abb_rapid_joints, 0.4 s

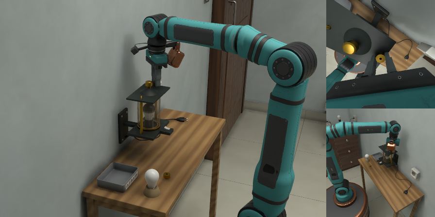R joints 37 -8 100 0 87 116, 475 -309 1032, 0 0 -100, 45 -89 0, 24. Camera 335 1326 1662, 6 -91 -41, -100 -7 1
MoveAbsJ [36.8,-7.8,100.2,0.0,87.2,116.2], vmax, fine, tool0;
g_MoveTo 24.5;

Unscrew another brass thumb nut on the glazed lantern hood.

MoveAbsJ [36.9,-7.8,100.0,0.3,87.6,57.6], vmax, fine, tool0;
g_MoveTo 0.4;
